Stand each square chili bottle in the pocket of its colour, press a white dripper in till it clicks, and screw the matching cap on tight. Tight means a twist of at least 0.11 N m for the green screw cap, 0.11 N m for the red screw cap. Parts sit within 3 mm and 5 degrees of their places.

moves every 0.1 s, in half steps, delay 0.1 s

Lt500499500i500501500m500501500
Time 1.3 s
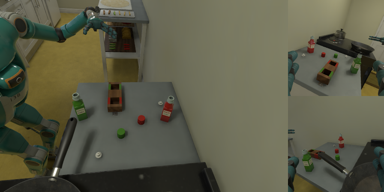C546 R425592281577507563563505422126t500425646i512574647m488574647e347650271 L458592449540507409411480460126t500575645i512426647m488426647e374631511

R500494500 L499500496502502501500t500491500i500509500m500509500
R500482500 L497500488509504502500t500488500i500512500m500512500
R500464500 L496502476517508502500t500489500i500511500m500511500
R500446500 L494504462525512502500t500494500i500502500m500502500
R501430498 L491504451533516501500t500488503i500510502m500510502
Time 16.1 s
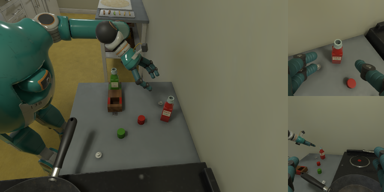C546 R426562262591507541541505409126t500425646i512574647m488574647e350628253 L520599371573565478471500404066t500542646i512460647m488459647e482588454

hold
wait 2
L504508498
L510518496
L516534494
L522544490500502500500
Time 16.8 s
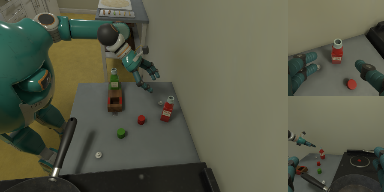C546 R426562262591507541541505409126t500425646i512574647m488574647e350628253 L521601371573565478471500404066t500542646i512460647m488459647e482589454

L524550488
L524548490
L518536492
L510524496
L504512498498502500500
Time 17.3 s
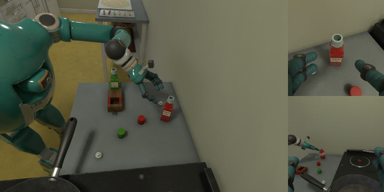C546 R426562262591507541541505409126t500425646i512574647m488574647e350628253 L527613368572565478470501405066t500542646i512460647m488459647e481595453

hold
L500500500500500500500
hold
L502500500t500496500i500504500m500504500
L506508500t500495500i500505500m500505500
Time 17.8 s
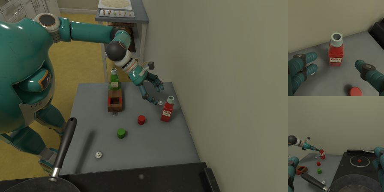C546 R426562262591507541541505409126t500425646i512574647m488574647e350628253 L527614368572565477469500405065t500542646i512460647m488459647e481596453

L512516496t500495500i500505500m500505500
L520530492500498500500t500499500i500501500m500501500
L528540490t500493499i500506499m500506499
L534544488500498500500t500497500i500503500m500503500
L536542488500498500500t500490498i500507499m500507499
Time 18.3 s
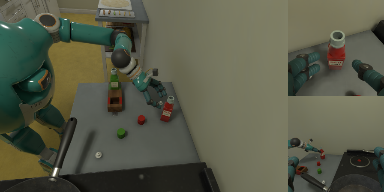C546 R426562262591507541541505409126t500425646i512574647m488574647e350628253 L533621366572565478471500404052t500535645i512466646m488466646e481599452

L534536490t500501500i500500501m500500501
L528528492i500499500m500499500
L520518494t500504501
L512512496
hold
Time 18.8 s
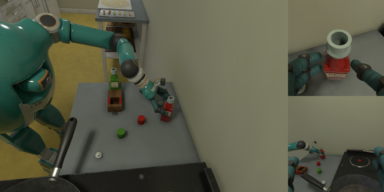C546 R426562262591507541541505409126t500425646i512574647m488574647e350628253 L540629364572566478471500404050t500534645i512467647m488467646e481603449

hold
Lt500496500i500504500m500504500
Lt500495500i500505500m500505500
Lt500495500
Lt500495500i500505500m500505500
Lt500495500i500505500m500505500
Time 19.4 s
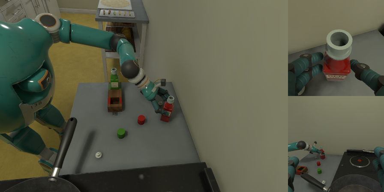C546 R426562262591507541541505409126t500425646i512574647m488574647e350628253 L541629364572565478471500404043t500531645i512471646m488470646e481603448

Lt500498500i500505500m500505500
Lt500501500i500505500m500505500
Lt500494498i500503499m500503499
Lt500483495i500510497m500510497
Lt500473490i500517494m500517494
Lt500472489i500519494m500519494
L500494500i500521493m500520493
